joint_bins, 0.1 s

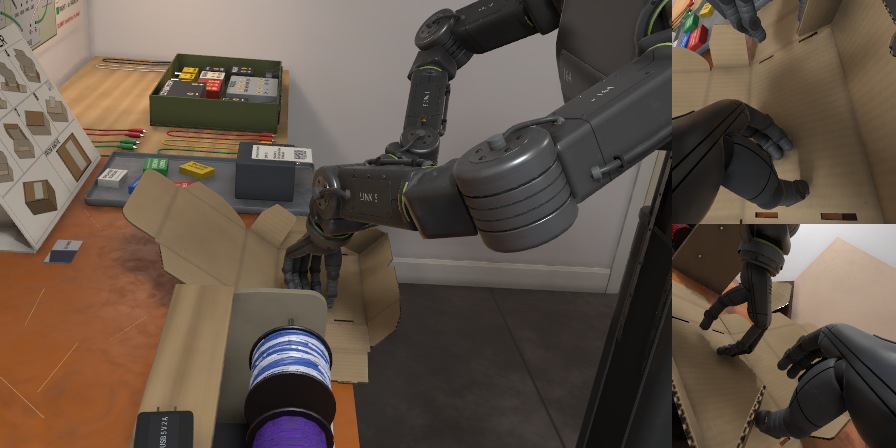R joints 50 53 -103 117 -44 -37 104, 430 -74 63, 42 32 -85, 66 52 53, 44, tips 13 11 104, 17 68 105, 3 67 105, -10 68 102, -23 70 92. L joints 64 33 -98 93 65 -44 2, 461 54 18, -9 17 -98, -42 89 19, 31, tips 13 -18 105, 18 -61 105, 3 -61 105, -10 -62 102, -23 -63 92. Torso joints 742. Base. Camera 535 980 563, -8 -90 -42, -99 5 9

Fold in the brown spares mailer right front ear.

126 134 131 125 121 136 135 139 128 128 128 128 128 128 128 128 128 128 128 128 128 128 128 128 128 128 128 128 128 128 127 128 128 128 128 128 128 128 128 128 128 128 128 128 128 128 128 128 128 128
